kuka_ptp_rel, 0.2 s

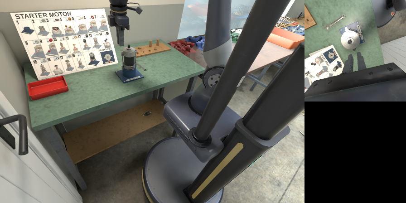R joints -34 27 76 0 77 126, 444 256 1045, 0 0 -100, -100 4 0, 15. Torso joints 481. Base. Camera -227 519 1353, 59 -43 -69, -51 -85 9

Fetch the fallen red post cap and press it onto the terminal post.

PTP_REL {A1 -1.35, A2 -3.71, A3 0.02, A4 0.00, A5 3.68, A6 1.35}
